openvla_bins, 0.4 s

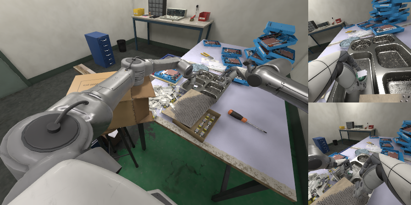R 365 -119 657, -56 42 72, 34 -67 66, 15, tips 16 29 122, 18 73 124, 7 47 80, -11 43 71. L 297 -119 871, 31 75 58, -36 66 -66, 20, tips 14 -25 135, 17 -74 136, 7 -48 68, -11 -46 61. Camera 1315, 0 -70 -71

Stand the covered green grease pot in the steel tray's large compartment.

128 128 128 128 128 128 36 128 128 128 128 128 128 128 128 128 128 128 128 128 131 131 128 128 128 52 129 139 130 127 117 130 128 128 128 128 128 128
